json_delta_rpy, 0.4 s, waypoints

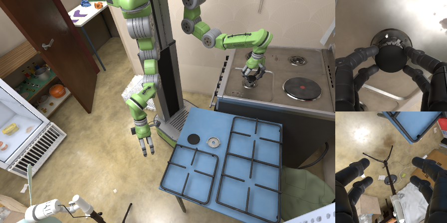R 387 -537 888, 25 -27 -93, 89 -32 33, 69, tips 18 -43 147, 18 42 147, -18 42 147, -18 -42 147. L 505 215 889, 0 0 -100, -58 -82 0, 41, tips 19 28 146, 18 -28 146, -18 -30 146, -18 30 146. Base. Camera 846 -653 1659, -55 34 -76, 68 72 -16

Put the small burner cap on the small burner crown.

{"right": {"position": {"x": 0.1, "y": -0.4, "z": -0.2}, "rotation": {"roll": 0.5, "pitch": 0.0, "yaw": 0.1}, "thumb": {"thumb_x": 0.0, "thumb_y": -0.7, "thumb_z": -0.7}, "index": {"index_x": 0.0, "index_y": 1.1, "index_z": 0.2}, "middle": {"middle_x": 0.0, "middle_y": 1.1, "middle_z": 0.2}, "ring": {"ring_x": 0.0, "ring_y": -1.1, "ring_z": 0.2}}, "left": {"position": {"x": 0.4, "y": -0.2, "z": -20.5}, "rotation": {"roll": 0.0, "pitch": -0.2, "yaw": 0.0}, "grip": 0.21, "thumb": {"thumb_x": -0.3, "thumb_y": -7.4, "thumb_z": -2.0}, "index": {"index_x": 0.0, "index_y": 11.4, "index_z": -3.0}, "middle": {"middle_x": 0.0, "middle_y": 12.2, "middle_z": -2.8}, "ring": {"ring_x": 0.0, "ring_y": -11.6, "ring_z": -2.8}}, "base": {"forward": -0.3, "left": 0.1, "turn_left": 0.0}}
